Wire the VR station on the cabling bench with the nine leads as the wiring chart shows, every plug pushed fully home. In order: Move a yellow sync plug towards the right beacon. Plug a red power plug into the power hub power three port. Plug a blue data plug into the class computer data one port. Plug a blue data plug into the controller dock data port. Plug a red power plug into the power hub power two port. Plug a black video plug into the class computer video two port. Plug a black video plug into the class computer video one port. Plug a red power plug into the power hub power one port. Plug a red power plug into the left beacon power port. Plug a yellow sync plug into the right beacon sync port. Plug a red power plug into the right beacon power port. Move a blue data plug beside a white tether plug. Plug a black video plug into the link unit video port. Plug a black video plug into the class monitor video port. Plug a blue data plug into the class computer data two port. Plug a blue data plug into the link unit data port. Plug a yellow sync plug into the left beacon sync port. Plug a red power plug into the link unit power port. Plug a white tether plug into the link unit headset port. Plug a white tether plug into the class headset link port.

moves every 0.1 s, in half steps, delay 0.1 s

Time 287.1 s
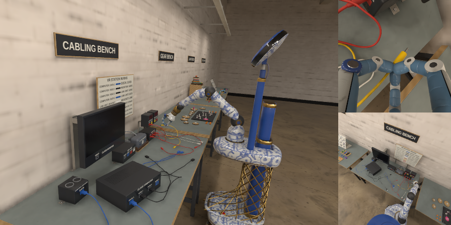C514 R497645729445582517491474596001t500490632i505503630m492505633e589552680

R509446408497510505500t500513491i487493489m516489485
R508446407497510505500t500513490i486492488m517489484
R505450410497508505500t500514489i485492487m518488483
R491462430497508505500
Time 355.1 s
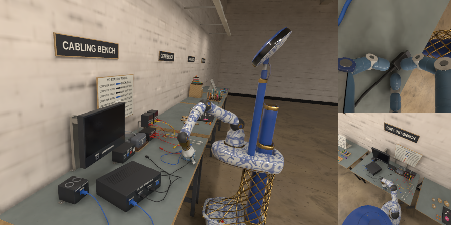C514 R551668597534584541593474476020t500483632i516509632m485510632e570570626

Rt500504500i496497500m504496500
Rt500504500i496497500m504497500
Rt500504500i496497500m504497500
Rt500504500i496498500m504497500
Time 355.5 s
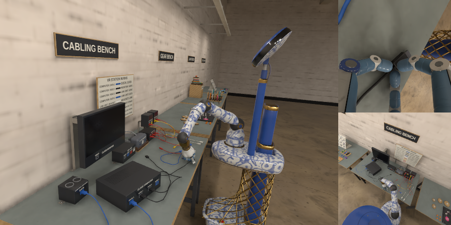C514 R551668597535584542593473476009t500488632i511506633m490507633e570571626

R500500500t500504500i499500500m504497500
R501494501t500500499i498499499m501499499
R501488501t500503498i495497497m505497496
R500478500t500505496i492496495m507495494
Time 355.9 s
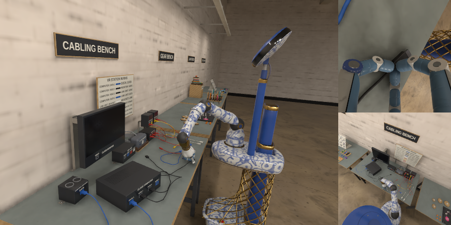C514 R551668597535584542593473476005t500490633i510506633m491506634e570571626

R500472500t500506496m508495494
R500474500t500506496i495497496
R500478500m508494494
R500486500
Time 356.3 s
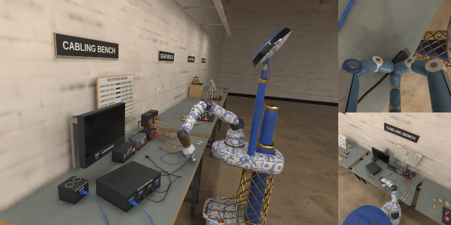C514 R551663597535584542593473476001t500490633i506503630m492506633e571568627

hold
hold
hold
hold
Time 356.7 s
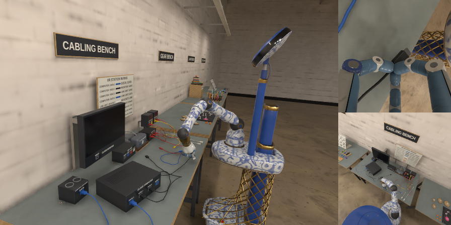C514 R551661597535584542593473476001t500491633i506503630m492506633e572567627

R501474504500496500500t500508494i493496495m510493491
R502446511500494500500t500510493i490495493m513491489
R503424521500490500500t500511492i490494492m514491488
R505416533500486500500i489494491m514490487
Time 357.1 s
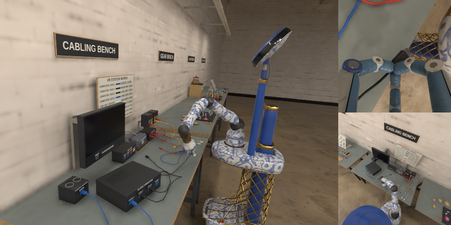C514 R551653598533584543594473479001t500491633i505503630m492506633e574563628

R507430556501486499500t500512492m515490487
R509452576501486499500t500512491i488493490m516489486
R508476581501486499500t500513491i487493490m516489485
R510492574501488499500t500513490i487492489m517488484
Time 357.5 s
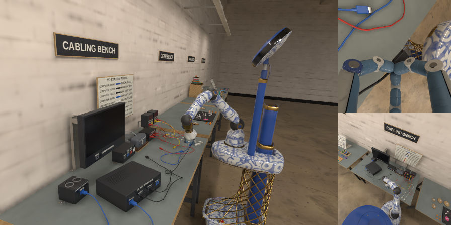C514 R553640612528584546596473490000t500491633i505503630m493506634e582551636

R508500557501492499500t500514489i486492488m518488483
R504500540501494499500t500515489i485491487m519487482
R502500520
R500500506500500500500t500516487i484491485m520487480
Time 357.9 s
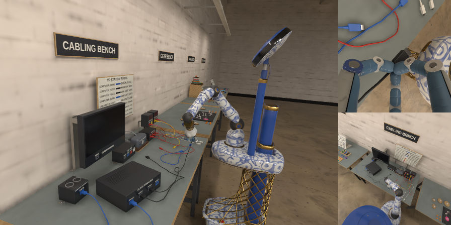C514 R554640623526584548596473496000t500491633i505503631m493506634e587546643

R500500500
Rt500517486i483490483m521486478
hold
R499496501500504500500t500518485i482489482m522485477
R497490500500512500500i481489482m523485476
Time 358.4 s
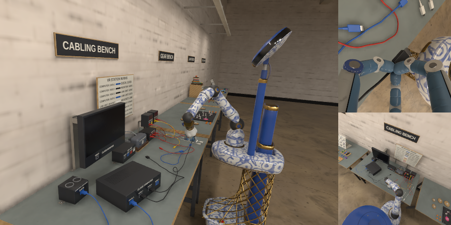C514 R554640623526584548596473496000t500491633i505503631m493506634e587545643

R494486500500522500500t500518484i481489481m523484475
R492486500500532500500t500519484i480488480m524484474
R490486501500538500500
R490488501500538500500t500520482i479488478m525484472
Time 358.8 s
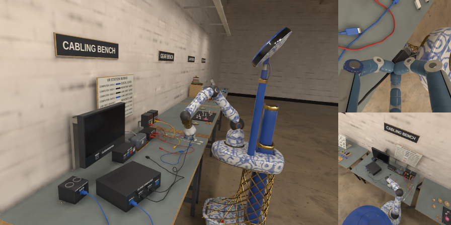C514 R553637623533584543594473480000t500492633i505503631m493506634e586546644

R490488501500536500500
R490488501500538500500t500521482i478487477m526483471
R493488501500538500500t500521481i478487476m526483470
R493488501500538500500i477486475m526482469
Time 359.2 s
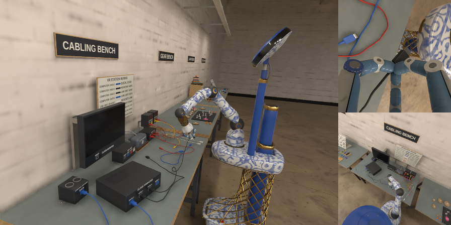C514 R551634623544584532585473454000t500492633i505503631m493507634e584548646

R490486501500538500500t500522480i476486474m527482468
R490488501499538499500t500522479i476486473m527482466
R490488501499536499500t500523479m528481466
R490488501500536500500t500523478i475485471m528481465
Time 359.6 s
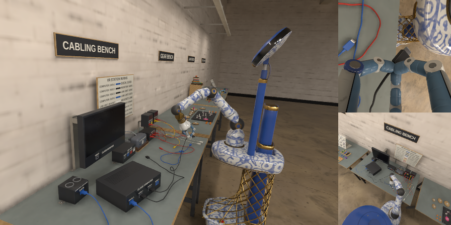C514 R549632622552584518568473432000t500492634i505503631m493507634e583549648

R490490501500538500500
R490490501500538500500
R489490502500538500500
R489490499500538500500
